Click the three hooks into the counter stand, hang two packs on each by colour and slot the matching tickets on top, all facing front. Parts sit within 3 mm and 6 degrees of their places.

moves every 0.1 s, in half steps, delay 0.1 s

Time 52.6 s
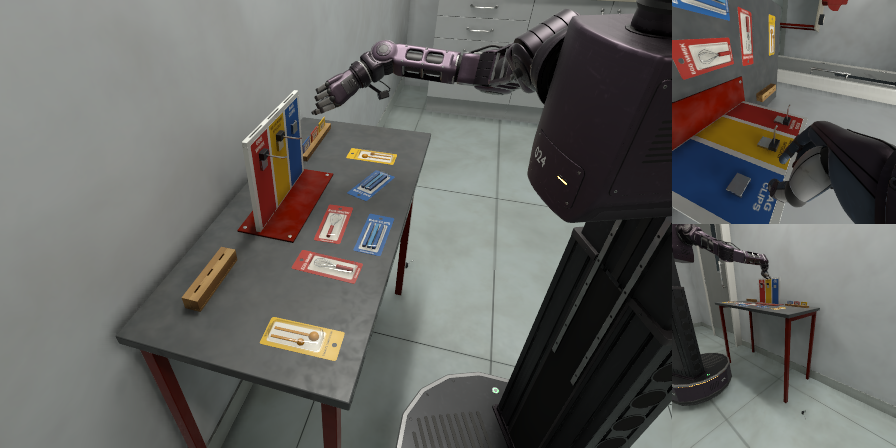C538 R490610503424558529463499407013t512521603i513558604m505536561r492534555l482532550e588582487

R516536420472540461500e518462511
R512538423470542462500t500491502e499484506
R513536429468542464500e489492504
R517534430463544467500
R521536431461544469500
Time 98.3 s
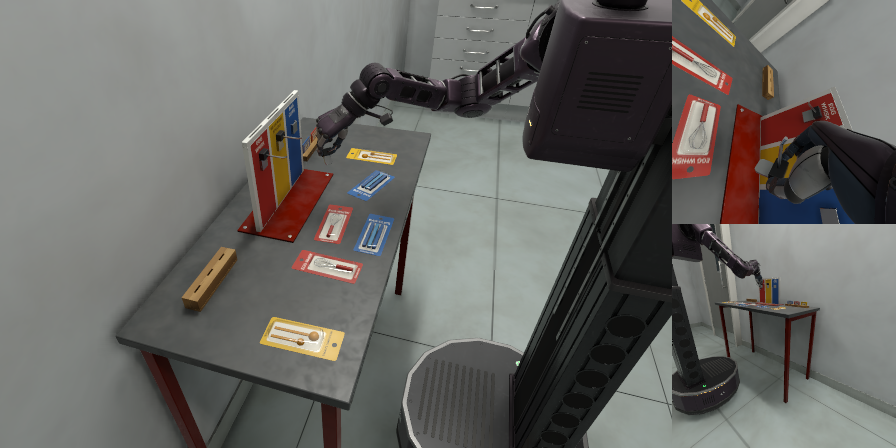C538 R493627487474593528419495441012t514523605i512557605m505537553r492536548l482535543e583603507

R470466556535454533500t501512496i502487496
R464466556530454536500t501514496i502486496l500500499
R459466558528454539500t501516495i502484495m500501500r499500499
R459468560526458539500t501517495
R465474551521466532500
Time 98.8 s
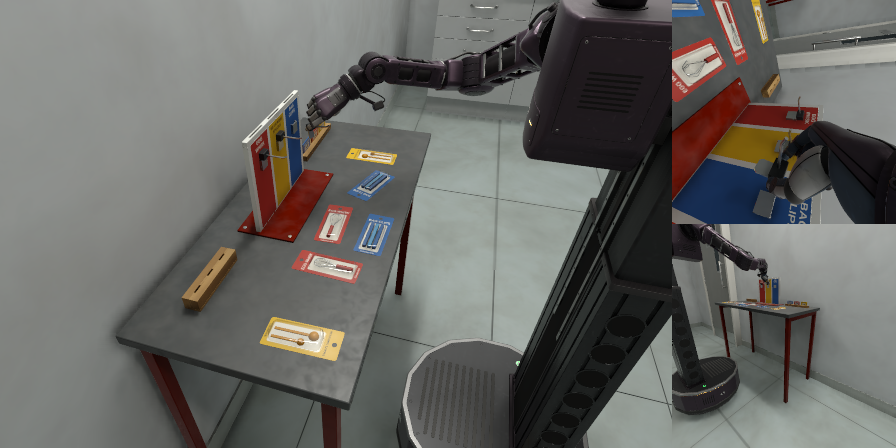C538 R483618502435569533452497412011t514523604i513556605m505537553r492536547l482535543e586593516

R474480534516474523500t501511497i502489497
R485488516510486514500t500506499i501494499
hold
Ri500493498l500500501
Rr500500501
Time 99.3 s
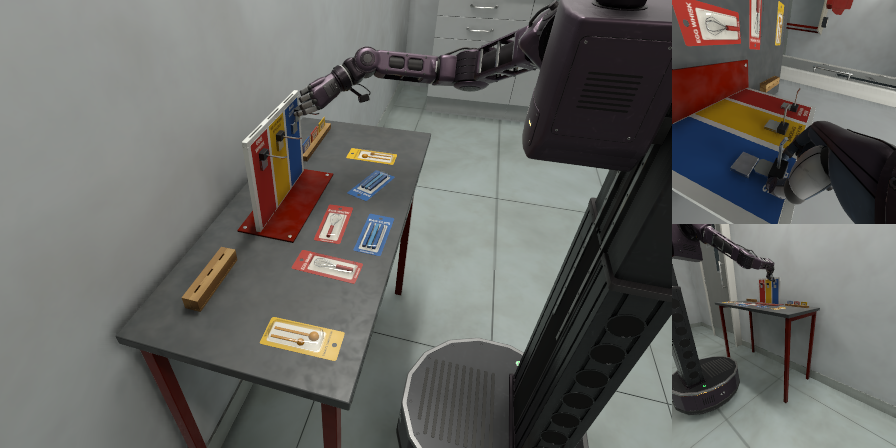C538 R476613510418551526469500405012t514523604i513557605m505538553r491536547l482535542e583591516

hold
hold
R491496503502496500500
R482494507504494499500
R483496505
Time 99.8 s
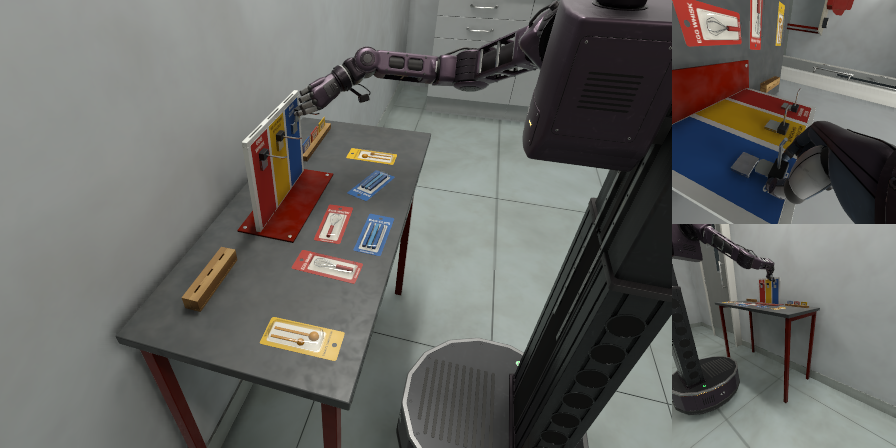C538 R476613511418551526470501404013t514522605i512557605m505538553r491536548l481535543e582591516

R490500500
R498506498
R498510498500500498500t500509497i502492498
R498514498t500508498i501494499r500500499
R498512498499500496500
